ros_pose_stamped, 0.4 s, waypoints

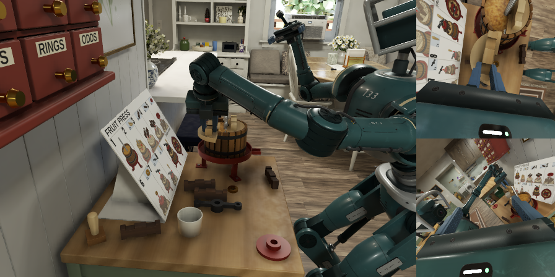R 325 -322 446, 30 95 -7, 86 -30 -41, 110. L 579 130 225, -4 -45 -89, -100 6 1, 19. Base. Camera 520 965 550, 7 -92 -40, -100 -8 2
right_pose: {position: {x: 0.3253, y: -0.3225, z: 0.4458}, orientation: {x: -0.668, y: -0.298, z: -0.454, w: 0.509}}
right_gripper: {position: 0.1100}
left_pose: {position: {x: 0.5786, y: 0.1297, z: 0.2248}, orientation: {x: 0.669, y: -0.706, z: 0.156, w: 0.174}}
left_gripper: {position: 0.0195}
base: {forward: 0.0000, left: 0.0000, turn_left: 0.000}

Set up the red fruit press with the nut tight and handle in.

right_pose: {position: {x: 0.3253, y: -0.3227, z: 0.4458}, orientation: {x: -0.668, y: -0.298, z: -0.454, w: 0.509}}
left_pose: {position: {x: 0.5894, y: -0.0040, z: 0.2345}, orientation: {x: 0.689, y: -0.687, z: 0.161, w: 0.166}}
left_gripper: {position: 0.0005}
